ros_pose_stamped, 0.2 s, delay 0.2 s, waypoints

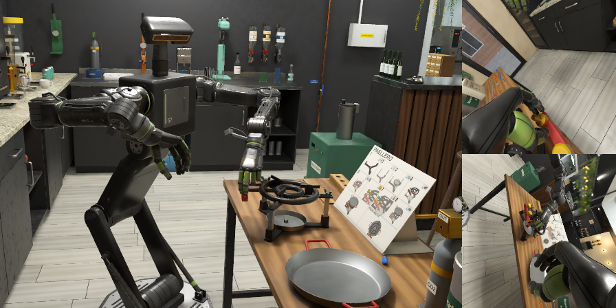R 403 -428 313, 42 2 -91, 15 98 9, 27, tips 15 26 125, 21 68 126, 4 68 125, -13 69 122, -27 70 109. L 455 -80 171, 0 1 -100, -30 95 1, 31, tips 15 -24 124, 24 -70 125, 7 -70 125, -10 -40 66, -21 -39 59. Base. Camera 1131 -1421 734, -46 84 -28, 87 49 5
right_pose: {position: {x: 0.4034, y: -0.4283, z: 0.3129}, orientation: {x: 0.086, y: 0.973, z: 0.029, w: 0.212}}
right_gripper: {position: 0.0272}
right_thumb: {thumb_x: 0.0149, thumb_y: 0.0257, thumb_z: 0.1248}
right_index: {index_x: 0.0211, index_y: 0.0681, index_z: 0.1255}
right_middle: {middle_x: 0.0041, middle_y: 0.0677, middle_z: 0.1250}
right_ring: {ring_x: -0.0126, ring_y: 0.0689, ring_z: 0.1218}
right_little: {little_x: -0.0272, little_y: 0.0700, little_z: 0.1091}
left_pose: {position: {x: 0.4548, y: -0.0796, z: 0.1710}, orientation: {x: 0.152, y: -0.988, z: -0.004, w: 0.000}}
left_gripper: {position: 0.0311}
left_thumb: {thumb_x: 0.0151, thumb_y: -0.0239, thumb_z: 0.1241}
left_index: {index_x: 0.0238, index_y: -0.0700, index_z: 0.1252}
left_middle: {middle_x: 0.0065, middle_y: -0.0700, middle_z: 0.1252}
left_ring: {ring_x: -0.0100, ring_y: -0.0405, ring_z: 0.0659}
left_little: {little_x: -0.0210, little_y: -0.0392, little_z: 0.0595}
base: {forward: 0.0000, left: 0.0000, turn_left: 0.000}

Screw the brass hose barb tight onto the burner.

right_pose: {position: {x: 0.4036, y: -0.4276, z: 0.3126}, orientation: {x: 0.085, y: 0.973, z: 0.029, w: 0.211}}
right_thumb: {thumb_x: 0.0150, thumb_y: 0.0258, thumb_z: 0.1248}
right_index: {index_x: 0.0211, index_y: 0.0688, index_z: 0.1252}
right_middle: {middle_x: 0.0041, middle_y: 0.0683, middle_z: 0.1250}
right_ring: {ring_x: -0.0126, ring_y: 0.0687, ring_z: 0.1218}
right_little: {little_x: -0.0281, little_y: 0.0702, little_z: 0.1091}
left_pose: {position: {x: 0.4551, y: -0.0794, z: 0.1709}, orientation: {x: 0.478, y: -0.878, z: -0.003, w: 0.000}}
left_gripper: {position: 0.0322}
left_thumb: {thumb_x: 0.0153, thumb_y: -0.0232, thumb_z: 0.1240}
left_index: {index_x: 0.0242, index_y: -0.0701, index_z: 0.1248}
left_middle: {middle_x: 0.0066, middle_y: -0.0709, middle_z: 0.1253}
left_ring: {ring_x: -0.0100, ring_y: -0.0405, ring_z: 0.0661}
left_little: {little_x: -0.0213, little_y: -0.0395, little_z: 0.0599}
base: {forward: 0.0001, left: 0.0001, turn_left: 0.000}
